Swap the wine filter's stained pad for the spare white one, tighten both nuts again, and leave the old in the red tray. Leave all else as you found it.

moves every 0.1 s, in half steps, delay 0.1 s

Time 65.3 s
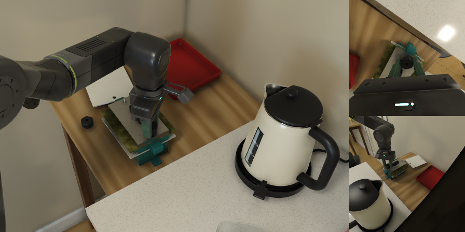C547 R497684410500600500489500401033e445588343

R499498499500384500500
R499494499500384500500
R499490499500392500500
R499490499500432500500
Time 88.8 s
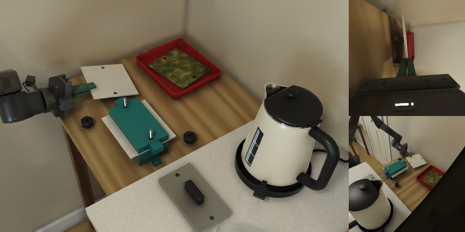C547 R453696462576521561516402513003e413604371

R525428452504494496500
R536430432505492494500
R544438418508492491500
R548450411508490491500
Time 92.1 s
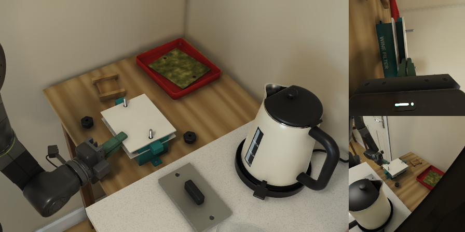C547 R481691410565500576500400500003e429599365

R499500499500500500510
hold
hold
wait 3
R483498486
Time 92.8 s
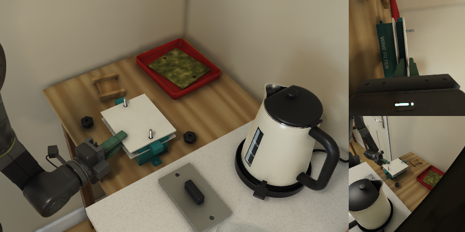C547 R481691411565500576500400500013e429599365

R465498473
R463490466500498503500
R476482464499496510500
R502472463492492523500
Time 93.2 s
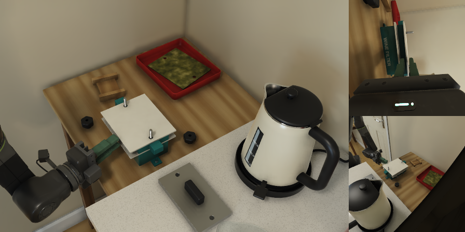C547 R475690405564501576502400500013e424595361

R521466465483486530527
R534462466470476521500
R539464470456466506500
R543468472449466496500
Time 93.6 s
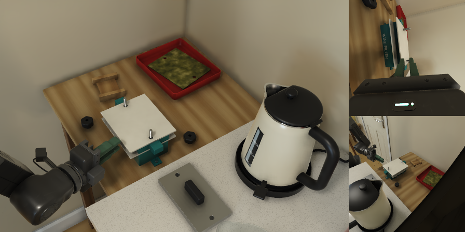C547 R480683398551524582516403519014e430579323

R546472469445472495500
R551476466445490506500
R555478464451510520500
R555478464457520531500
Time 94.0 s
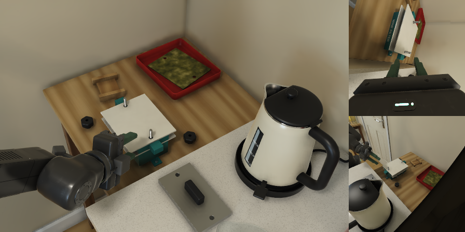C547 R491677391539556573514418556040e424576301

R558480461460528537500
R558482461462532538500
R557486463462532538500
R557490460462532538500
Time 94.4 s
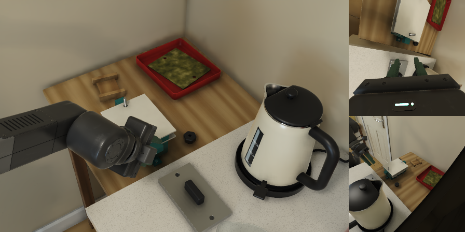C547 R503672383532583545546445570040e427576304

R557494460462534538500
R555500461463534537500
R552508461466532537500
R548524463471526531500
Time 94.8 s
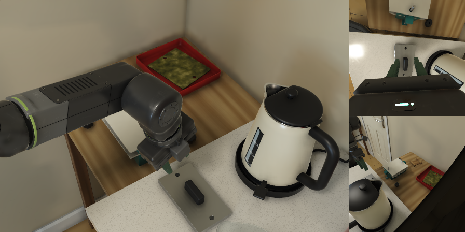C547 R516671374513598514573481565040e441579317

R541536470480520522500
R523536481488512510500
R508530491494504503500
R499518499
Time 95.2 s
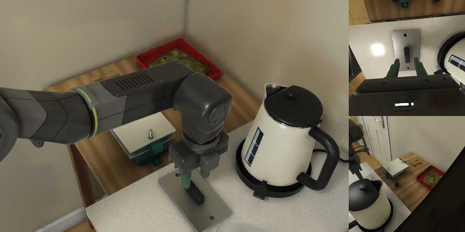C547 R524678368500600500582500557040e451583324

hold
hold
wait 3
R496500499
hold
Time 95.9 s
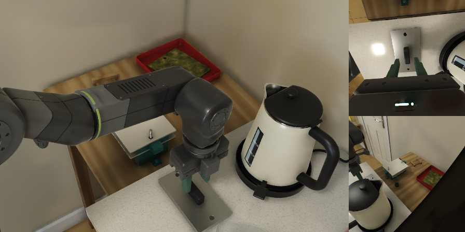C547 R524679369500600500582500557040e451583325

hold
hold
R499514501
R499530501
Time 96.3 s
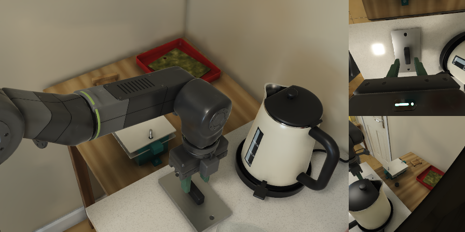C547 R523680369500600500582500557040e451583325

R499538499
R499538499
R499532499
R497524500
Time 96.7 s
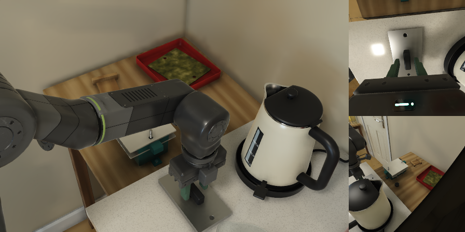C547 R524689369500600500582500557040e454584327

R499514499
hold
hold
R497498500500500500460
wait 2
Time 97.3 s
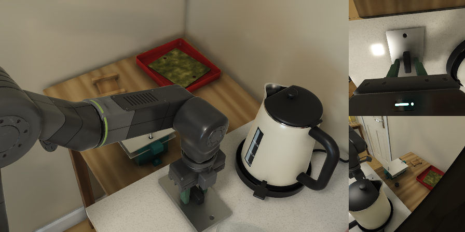C547 R523691369500600500582500557040e455585328

hold
hold
hold
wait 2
R497476500
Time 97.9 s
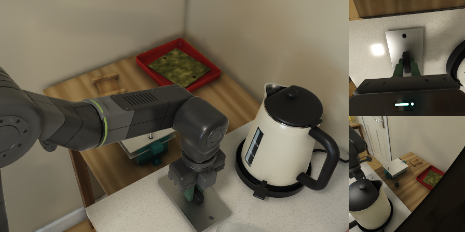C547 R523691369500600500582500557018e455585328

R496454504
R487436520
R472430539
R456444565
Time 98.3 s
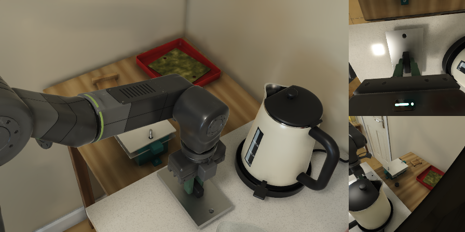C547 R522681372500600500582500557018e450583326

R442464586
R437480594
R435488596
R434492594
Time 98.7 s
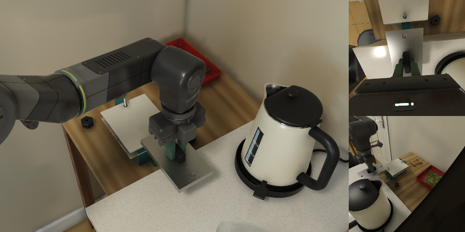C547 R509674390500600500582500557018e445584332

R434490594
R435490596
R437494591
R446500578
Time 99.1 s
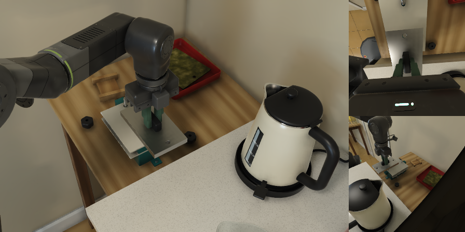C547 R495673412500600499582500557018e442587342

R458506559
R476514535
R489518515
R496512502
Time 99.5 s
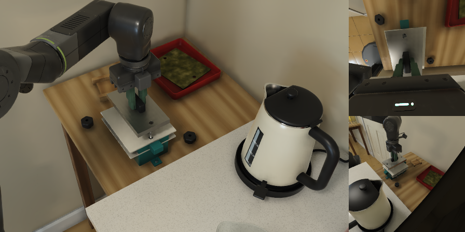C547 R488676423500600500582500557018e441589348

hold
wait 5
R500494497
hold
R498494496
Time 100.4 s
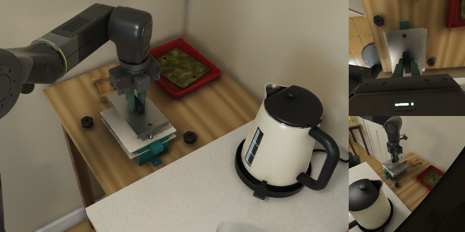C547 R488678423500600500582500557018e442590348

hold
hold
R500502497
R500508497
R500510497
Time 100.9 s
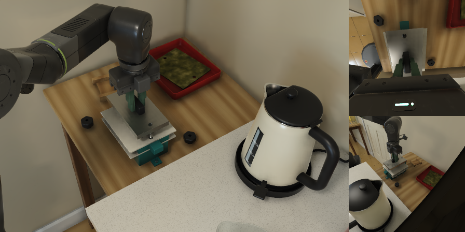C547 R488679423500600500582500557018e442590349

R499506499
hold
hold
R498496496
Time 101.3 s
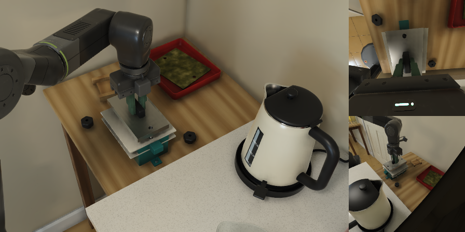C547 R488681423500600500582500557018e442590349

hold
R500496497
R499506499
R499518499
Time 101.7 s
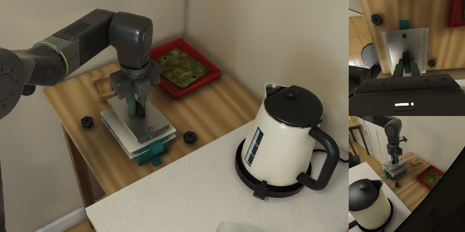C547 R488682423500600500582500557018e442590349

R498520496
R498516496
R500506497
R499500499
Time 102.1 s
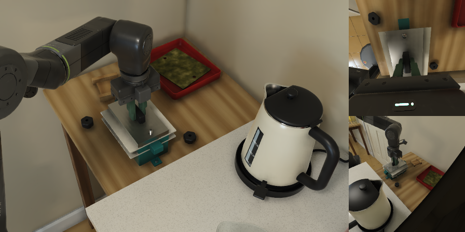C547 R488686423500600500582500557018e443591351

hold
hold
R499500499500500500530
hold
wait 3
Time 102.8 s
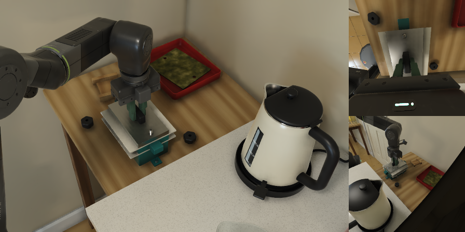C547 R488686423500600500582500557021e443591351

hold
hold
hold
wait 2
R498474496
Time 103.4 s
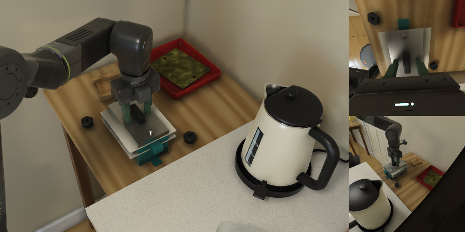C547 R488686423500600500582500557048e443591351

R497452497500496500500
R489436500500468500500
R477436504500436500503
R462456508500412500500
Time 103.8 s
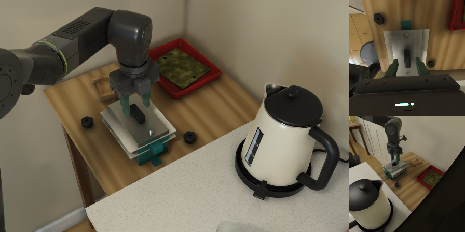C547 R486676424500600500572500570048e440589347

R451488512500396500500
R445508515500390500500
R445516515500388500500
R445520512500388500500
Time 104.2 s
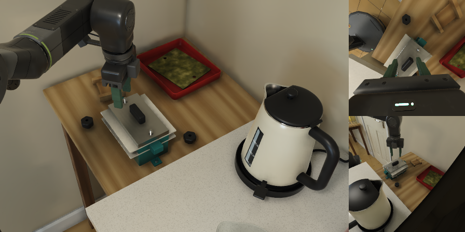C547 R476674427501600500502500600051e436588347

R445520512501388501500
R447520513501388501500
R448520512500388500500
R448522512500388500500
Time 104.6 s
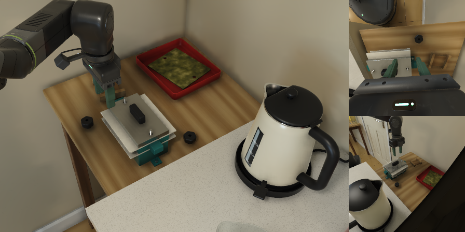C547 R464679430500600500426500568051e432589349

R450526513500388500500
R454532512500388500500
R462538508500392500500
R473546505500408500500
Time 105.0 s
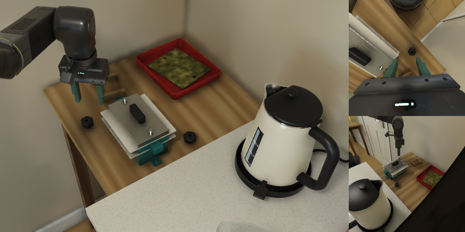C547 R454686433500600500401500490051e428590352

R482550502500426500500
R492544500500456500500
R496532499501482501500
R498516496
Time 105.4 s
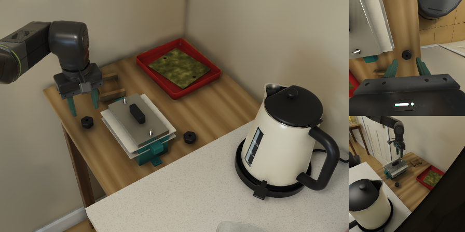C547 R451696434500600500415500447051e428592356

R500504497
hold
hold
hold
R499514499
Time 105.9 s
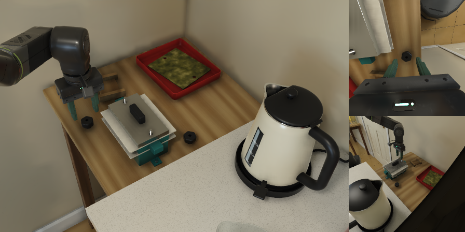C547 R451697434500600500416500446051e428593357

R499530499
R500538497
R500536497
R500532497
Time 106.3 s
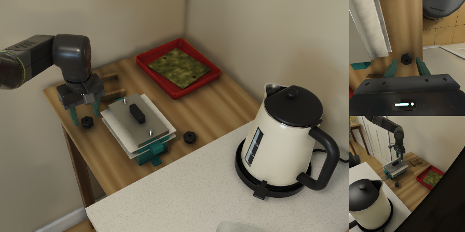C547 R451705434500600500416500446051e428595360

R499524499
R500512497
hold
hold
